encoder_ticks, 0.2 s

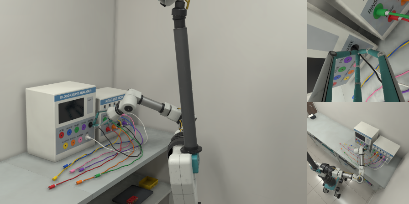R joints 81 92 -48 111 -116 68 40, 626 -530 1052, 77 -27 -57, -54 18 -82, 3, tips 0 -6 198, 7 4 199, -8 4 199. Torso joints 222. Base. Camera -2 1280 1660, 15 -96 -23, -98 -17 6
2965,3094,1502,3309,729,2821,2501,3,0,-6,198,7,4,199,-8,4,199,222,0,0,2048

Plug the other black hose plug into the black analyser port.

2964,3095,1501,3312,729,2821,2503,0,0,-2,197,-2,-2,195,2,-1,195,222,0,0,2048
